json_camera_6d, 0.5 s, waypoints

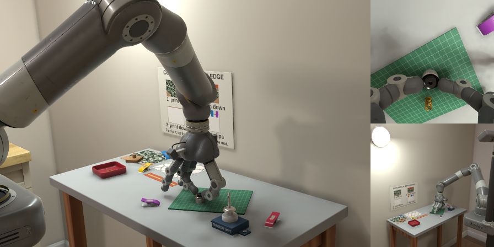R 38 188 1171, 4 97 25, -67 -16 73, 21, tips 0 -26 158, 30 107 169, 0 19 160, -30 106 171. Base. Camera 476, -6 -97 -23
{"arm": {"position": [0.038, 0.188, 1.171], "rotation": [-0.745, 0.195, -0.638, -0.666, -0.165, 0.728], "gripper": 0.021, "thumb": [0.000, -0.026, 0.158], "index": [0.030, 0.107, 0.169], "middle": [0.000, 0.019, 0.160], "ring": [-0.030, 0.106, 0.171]}, "base": [0.000, 0.000, 0.000]}

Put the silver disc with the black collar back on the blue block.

{"arm": {"position": [0.038, 0.153, 1.160], "rotation": [-0.745, 0.195, -0.638, -0.666, -0.165, 0.728], "gripper": 0.006, "thumb": [0.000, -0.023, 0.156], "index": [0.030, 0.101, 0.174], "middle": [0.000, 0.014, 0.158], "ring": [-0.030, 0.111, 0.168]}, "base": [0.001, 0.000, 0.000]}
